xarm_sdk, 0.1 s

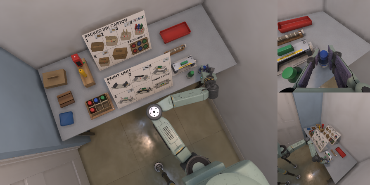R 716 -399 96, 70 -42 -58, -52 -85 0, 23. Base. Camera 504 200 1295, 20 -10 -97, -43 -90 0
arm.set_servo_cartesian([715.8, -399.2, 95.8, -179.9, -54.5, -31.4])
arm.set_gripper_position(162)
base.move(0.0, 0.0, 0.0)

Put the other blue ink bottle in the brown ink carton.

arm.set_servo_cartesian([715.8, -399.2, 108.8, -179.9, -54.5, -31.4])
arm.set_gripper_position(0)
